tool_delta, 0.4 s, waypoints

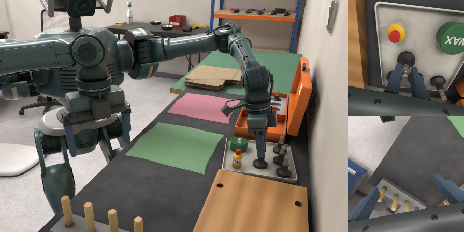R -159 333 575, 0 100 0, 86 0 50, 110. L 251 439 727, 19 98 -7, 35 0 94, 19. Base. Camera 494, 0 42 91, 100 -1 0

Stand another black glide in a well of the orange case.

R500500500 L499500495500500500489 B500500500
